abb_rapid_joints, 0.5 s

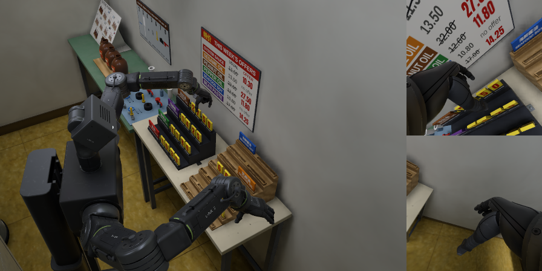R joints -28 134 41 109 98 -56 53, 528 -226 406, 0 0 -100, 100 0 0, 81, tips 13 -10 103, 18 89 104, 3 90 105, -11 90 102, -24 88 86. L joints 120 82 -113 98 73 -70 42, 508 486 294, -5 -2 -100, -91 -40 6, 40, tips 13 -3 105, 13 -75 106, 6 -37 62, -9 -34 55, -18 -33 50. Torso joints 741. Base. Camera 251 -849 1344, 14 73 -67, 98 -19 0
T_ROB_R: MoveAbsJ [-28.4,134.0,40.7,109.2,97.7,-55.7,53.4], vmax, fine, tool0;
T_ROB_R: g_MoveTo 80.6;
T_ROB_R: Set_thumb [12.5,-10.3,103.3];
T_ROB_R: Set_index [17.7,89.0,104.3];
T_ROB_R: Set_middle [3.3,89.6,105.3];
T_ROB_R: Set_ring [-10.5,89.9,102.2];
T_ROB_R: Set_little [-23.7,87.8,85.8];
T_ROB_L: MoveAbsJ [120.0,82.5,-113.2,98.5,72.5,-69.9,41.9], vmax, fine, tool0;
T_ROB_L: g_MoveTo 40.0;
T_ROB_L: Set_thumb [12.8,-3.3,104.7];
T_ROB_L: Set_index [12.8,-75.0,105.5];
T_ROB_L: Set_middle [5.7,-36.9,61.8];
T_ROB_L: Set_ring [-8.7,-33.9,55.2];
T_ROB_L: Set_little [-17.7,-32.7,49.7];
Set_torso [741.3];
Set_base [0.0,0.0,0.0];

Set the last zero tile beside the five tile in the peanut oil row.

T_ROB_R: MoveAbsJ [-28.7,134.0,40.5,109.3,97.3,-55.4,53.7], vmax, fine, tool0;
T_ROB_L: MoveAbsJ [115.2,99.0,-96.0,110.2,73.8,-81.5,33.6], vmax, fine, tool0;
T_ROB_L: g_MoveTo 40.7;
T_ROB_L: Set_thumb [12.9,-2.7,104.7];
T_ROB_L: Set_index [12.8,-75.4,105.5];
T_ROB_L: Set_middle [5.6,-36.9,61.0];
T_ROB_L: Set_ring [-8.8,-34.1,54.4];
T_ROB_L: Set_little [-17.4,-32.7,49.7];
Set_torso [743.6];
Set_base [-0.1,0.1,0.0];
